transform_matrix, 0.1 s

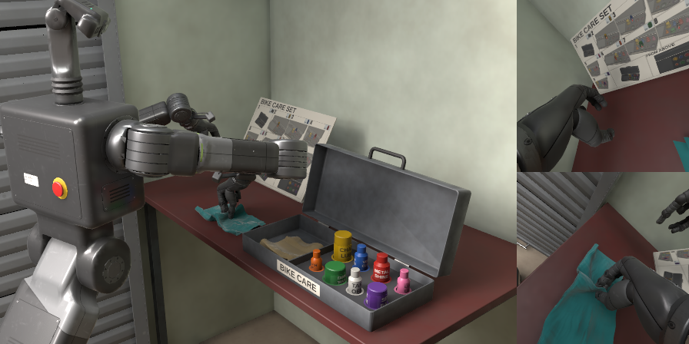R 494 -51 15, 0 0 -100, 34 94 0, 0, tips 14 36 124, 23 49 125, 7 52 125, -10 40 60, -21 39 55. L 629 122 152, 14 1 -99, -99 -7 -14, 46, tips 15 -17 124, 24 -77 125, 6 -77 125, -10 -40 66, -21 -39 60. Base. Camera -780 -1042 736, 77 53 -34, 56 -83 -2
right matrix: -0.939 0.345 0.004 0.494 0.345 0.939 0.001 -0.051 -0.004 0.003 -1.000 0.015; gripper: 0.000; thumb: 0.014 0.036 0.124; index: 0.023 0.049 0.125; middle: 0.007 0.052 0.125; ring: -0.010 0.040 0.060; little: -0.021 0.039 0.055
left matrix: 0.074 -0.988 0.136 0.629 -0.997 -0.073 0.009 0.122 0.001 -0.136 -0.991 0.152; gripper: 0.046; thumb: 0.015 -0.017 0.124; index: 0.024 -0.077 0.125; middle: 0.006 -0.077 0.125; ring: -0.010 -0.040 0.066; little: -0.021 -0.039 0.060
base: 0.000 0.000 0.000

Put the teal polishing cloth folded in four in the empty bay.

right matrix: -0.939 0.344 0.002 0.493 0.344 0.939 0.000 -0.052 -0.002 0.000 -1.000 0.015; thumb: 0.020 0.071 0.107; index: 0.019 0.034 0.117; middle: 0.004 0.034 0.115; ring: -0.010 0.041 0.057; little: -0.021 0.040 0.052
left matrix: 0.074 -0.988 0.136 0.630 -0.997 -0.073 0.009 0.122 0.001 -0.136 -0.991 0.152; thumb: 0.015 -0.016 0.124
